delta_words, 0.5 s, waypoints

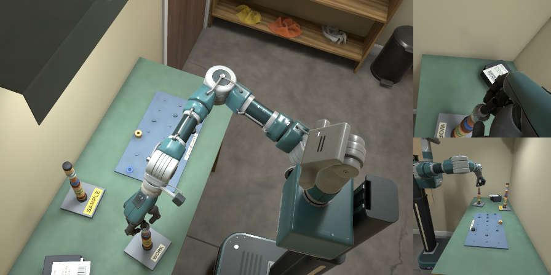R -75 1117 357, 15 97 -17, -79 1 -62, 18, tips 17 24 107, 17 70 108, 6 43 74, -10 40 65, -21 40 59. Camera 1332, 8 85 52, 100 -10 0

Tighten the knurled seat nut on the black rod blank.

R near 1 ccw 52 tipright 1 close 2t501503500i501497500m500501499r500500501l500499500
